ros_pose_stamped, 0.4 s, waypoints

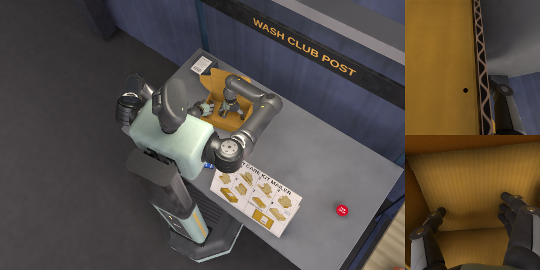R 484 -20 19, 0 1 -100, -8 100 1, 104, tips 0 -62 145, 23 60 147, 0 60 147, -23 60 147. L 474 134 38, 69 12 -71, -7 99 10, 7, tips 0 10 145, 23 -19 148, 0 -15 145, -23 -13 143. Base. Camera -398 -545 1864, 34 30 -89, 48 -87 -11
right_pose: {position: {x: 0.4836, y: -0.0202, z: 0.0193}, orientation: {x: 0.042, y: -0.999, z: -0.003, w: 0.001}}
right_gripper: {position: 0.1040}
right_thumb: {thumb_x: 0.0000, thumb_y: -0.0619, thumb_z: 0.1450}
right_index: {index_x: 0.0230, index_y: 0.0602, index_z: 0.1467}
right_middle: {middle_x: 0.0000, middle_y: 0.0598, middle_z: 0.1467}
right_ring: {ring_x: -0.0230, ring_y: 0.0600, ring_z: 0.1466}
left_pose: {position: {x: 0.4742, y: 0.1337, z: 0.0384}, orientation: {x: -0.013, y: 0.925, z: 0.057, w: 0.375}}
left_gripper: {position: 0.0074}
left_thumb: {thumb_x: 0.0000, thumb_y: 0.0105, thumb_z: 0.1453}
left_index: {index_x: 0.0230, index_y: -0.0188, index_z: 0.1477}
left_middle: {middle_x: 0.0000, middle_y: -0.0147, middle_z: 0.1447}
left_ring: {ring_x: -0.0230, ring_y: -0.0127, ring_z: 0.1430}
base: {forward: 0.0000, left: 0.0000, turn_left: 0.000}

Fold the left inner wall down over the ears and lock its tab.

right_pose: {position: {x: 0.4825, y: -0.0209, z: 0.0054}, orientation: {x: 0.042, y: -0.999, z: -0.004, w: 0.004}}
right_gripper: {position: 0.0894}
right_thumb: {thumb_x: 0.0000, thumb_y: -0.0538, thumb_z: 0.1470}
right_index: {index_x: 0.0230, index_y: 0.0581, index_z: 0.1468}
right_middle: {middle_x: 0.0000, middle_y: 0.0598, middle_z: 0.1477}
right_ring: {ring_x: -0.0230, ring_y: 0.0618, ring_z: 0.1466}
left_pose: {position: {x: 0.4773, y: 0.1332, z: 0.0338}, orientation: {x: -0.022, y: 0.921, z: 0.068, w: 0.383}}
left_gripper: {position: 0.0004}
left_thumb: {thumb_x: 0.0000, thumb_y: 0.0109, thumb_z: 0.1458}
left_index: {index_x: 0.0230, index_y: -0.0040, index_z: 0.1436}
left_middle: {middle_x: 0.0000, middle_y: -0.0035, middle_z: 0.1397}
left_ring: {ring_x: -0.0230, ring_y: -0.0015, ring_z: 0.1380}
base: {forward: 0.0001, left: -0.0001, turn_left: 0.000}
